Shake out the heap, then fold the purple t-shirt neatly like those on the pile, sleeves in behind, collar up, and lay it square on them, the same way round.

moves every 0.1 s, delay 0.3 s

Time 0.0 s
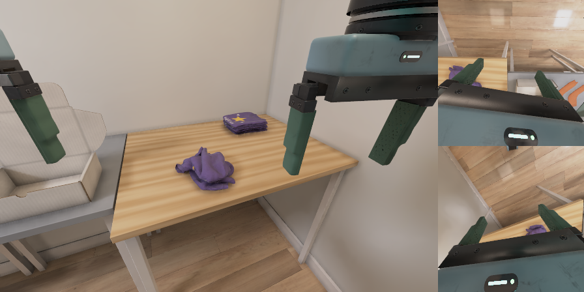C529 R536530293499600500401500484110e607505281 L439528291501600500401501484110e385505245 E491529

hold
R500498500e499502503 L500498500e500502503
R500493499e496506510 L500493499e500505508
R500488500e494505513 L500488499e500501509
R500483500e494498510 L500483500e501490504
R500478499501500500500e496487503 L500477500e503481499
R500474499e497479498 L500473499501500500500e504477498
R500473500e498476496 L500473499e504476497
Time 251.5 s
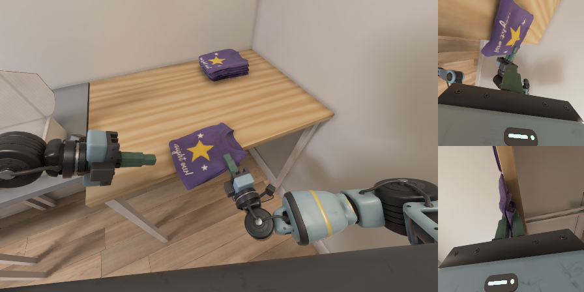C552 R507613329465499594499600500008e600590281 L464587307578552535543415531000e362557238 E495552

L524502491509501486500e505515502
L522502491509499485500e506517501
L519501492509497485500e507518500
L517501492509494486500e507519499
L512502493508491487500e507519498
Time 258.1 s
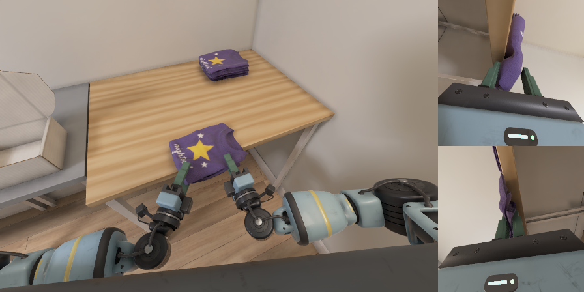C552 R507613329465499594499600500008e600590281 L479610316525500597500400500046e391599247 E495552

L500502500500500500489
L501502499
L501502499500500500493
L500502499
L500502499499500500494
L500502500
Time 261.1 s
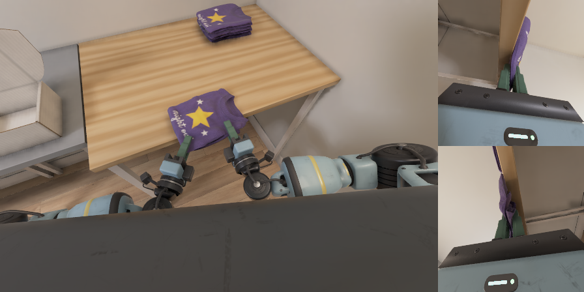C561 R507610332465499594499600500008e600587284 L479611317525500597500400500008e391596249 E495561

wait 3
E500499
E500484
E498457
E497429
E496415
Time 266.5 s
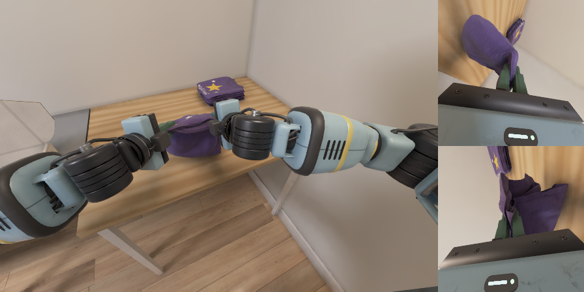C545 R498573355467541585517591462008e593557300 L471572340527532591483409537008e385572265 E494545

hold
hold
hold
hold
hold
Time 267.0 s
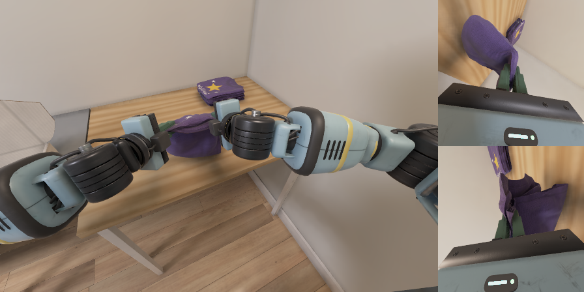C545 R498573355467541585517591463008e593557300 L471572340527532591483409537008e385572265 E494545

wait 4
R500497500 L500498500
R500494501 L500496501
R500492502 L500493502
R500492502 L499491502e499492503
R500491502 L500490502e499492503
R500490503 L500491502e501493503
R501489504 L500490503
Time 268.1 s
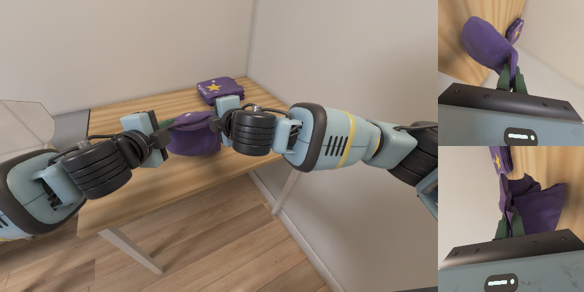C545 R498571355467541585517591463008e593555300 L471570341527532591484409537008e385571266 E494545

R501489504 L500489504
R501488504 L500489504
R500489504 L501490504
R500489504 L501490504
R501490505 L500491504
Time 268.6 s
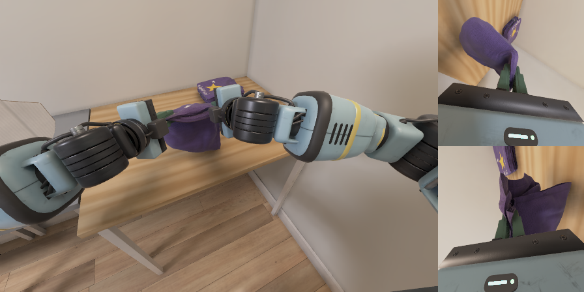C545 R498565357467541585517591463008e593552301 L471564342527532591483409537008e385567268 E494545

R501491505 L500491504
R501492505 L501492505
R501493505 L501493505500499500500
R502494506 L501494506
R502494507 L502494507
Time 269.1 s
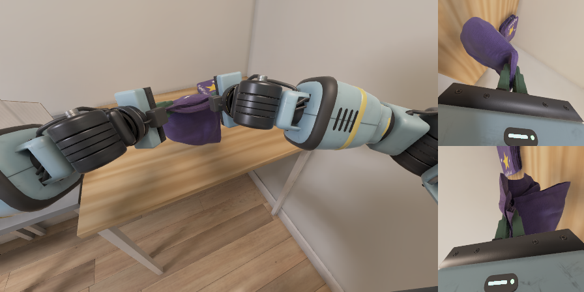C545 R499560360467541585517591463008e592549301 L471559345527532591484409537008e386564270 E494545

R503494508 L502494508
R504494509 L503494508
R504494510 L504494509
R505494511 L505494510499500499500
R505495511 L505494511
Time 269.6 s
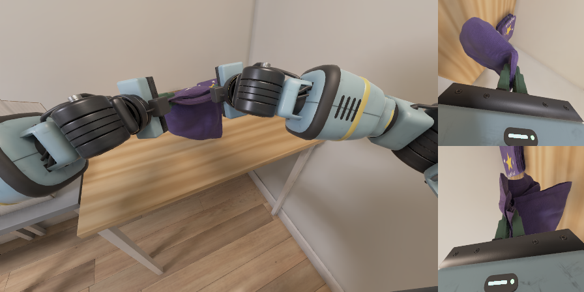C545 R500556364467541585517591462008e592548301 L472556349526532591483409537008e389562272 E494545

R506495512 L505494512
R506494513 L506495513
R506494513499500499500 L506495513
R507495513 L506494513
R507495514 L506494513
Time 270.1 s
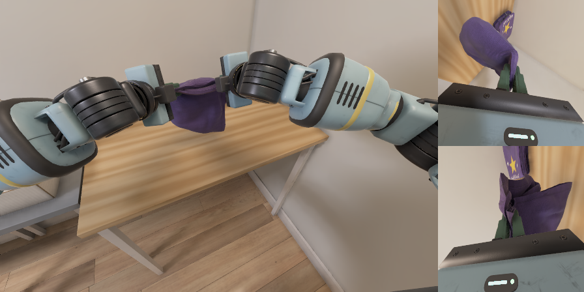C545 R502553370467541585517591462008e593546301 L475553355527533591483409538008e393560276 E494545

R507495514 L507495514
R507495515 L507495515e509492507
R508495515 L507495514
R507495514 L507495514499500500500
R508496514 L507496514
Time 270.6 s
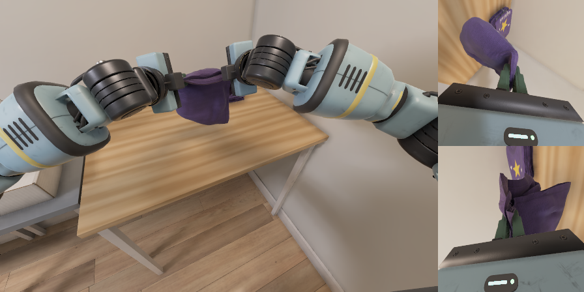C545 R506550377468542585518591462008e593544301 L478550363527533591483409538008e398558280 E494545

R508496515e500493500 L507496514
R508496515 L508496514500500499500
R507497514499500500500 L507496514
R507498513 L507496514
R507497513 L506496513
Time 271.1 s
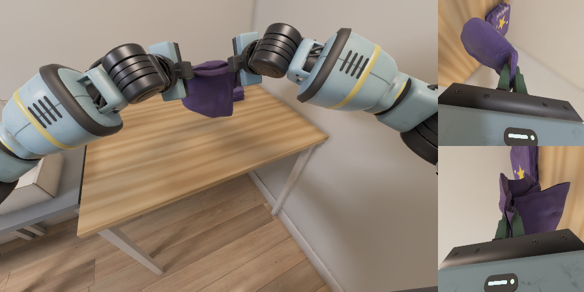C545 R510548385468542585518591462008e594542301 L482548370527534590483409539008e404555284 E494545

R507497513499501499500 L507497512499500500500
R506497512 L506498512
R506498511 L506497511
R507499510 L505498510
R506498510 L505498510
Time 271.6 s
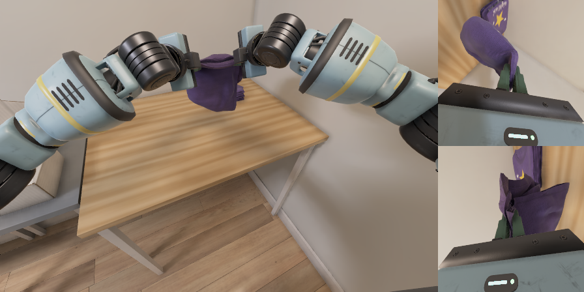C545 R514546393468543584518590460008e592541301 L486546378527534590482410539008e411553287 E494545

R505499509 L505499509
R504499508 L504499507
L502500504
R501500501
hold
